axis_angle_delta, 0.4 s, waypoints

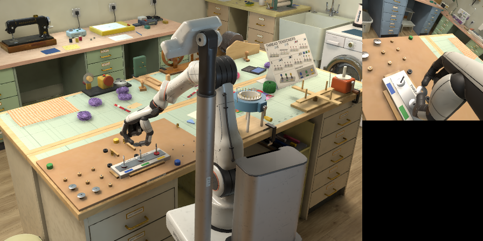R 564 162 115, -8 10 -99, 71 71 1, 12, tips 24 43 155, 25 87 157, 9 64 89, -14 61 80, -31 60 72. Base. Camera -973 645 1042, 81 -37 -45, -41 -91 0

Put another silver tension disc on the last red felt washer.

position: 1.9 -9.3 -1.4; rotation: -0.30 0.20 -0.93 1.5; gripper: 0.0; thumb: 0.1 1.0 -0.4; index: 0.1 -1.0 -0.5; middle: 0.0 0.0 0.0; ring: 0.0 0.0 0.0; little: 0.1 0.0 0.0
base: 0.0 0.0 0.0
